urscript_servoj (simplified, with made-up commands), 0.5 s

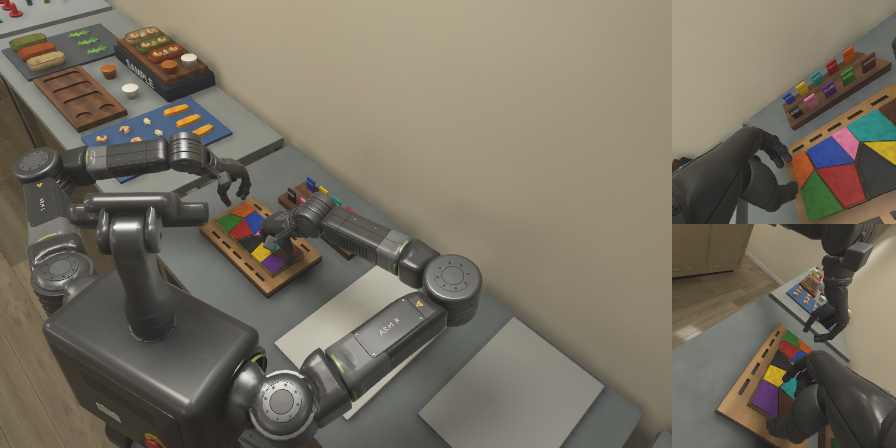R joints 107 30 -99 113 92 -46 13, 399 33 89, -1 2 -100, 30 95 1, 34, tips 15 13 124, 15 80 126, 6 43 67, -10 41 59, -22 41 53. L joints 92 59 -78 117 67 -74 47, 489 217 97, -1 0 -100, -97 23 1, 26, tips 15 -26 125, 24 -67 126, 6 -67 125, -10 -40 66, -21 -39 59. Torso joints 252. Base. Camera -225 -393 986, 63 28 -73, 47 -88 6
right: servoj([1.8756, 0.5280, -1.7200, 1.9800, 1.6110, -0.8116, 0.2242])
right: rq_move(166)
right: set_thumb([0.015, 0.013, 0.124])
right: set_index([0.015, 0.080, 0.126])
right: set_middle([0.006, 0.043, 0.067])
right: set_ring([-0.010, 0.041, 0.059])
right: set_little([-0.022, 0.041, 0.053])
left: servoj([1.5976, 1.0372, -1.3565, 2.0478, 1.1721, -1.2849, 0.8129])
left: rq_move(186)
left: set_thumb([0.015, -0.026, 0.125])
left: set_index([0.024, -0.067, 0.126])
left: set_middle([0.006, -0.067, 0.125])
left: set_ring([-0.010, -0.040, 0.066])
left: set_little([-0.021, -0.039, 0.059])
set_torso([0.252])
set_base([0.000, 0.000, 0.0000])

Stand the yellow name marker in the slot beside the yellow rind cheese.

right: servoj([2.0110, 0.9094, -1.7832, 2.2342, 1.4673, -0.9179, 0.5739])
right: rq_move(164)
right: set_index([0.015, 0.081, 0.126])
right: set_middle([0.006, 0.043, 0.074])
right: set_ring([-0.010, 0.041, 0.064])
right: set_little([-0.022, 0.040, 0.058])
left: servoj([1.5968, 0.5894, -1.3952, 1.5391, 1.1158, -1.2042, 0.7031])
left: rq_move(185)
left: set_thumb([0.015, -0.027, 0.125])
left: set_index([0.024, -0.068, 0.126])
left: set_middle([0.006, -0.068, 0.126])
left: set_ring([-0.010, -0.040, 0.067])
set_torso([0.254])
set_base([0.000, 0.000, -0.0001])
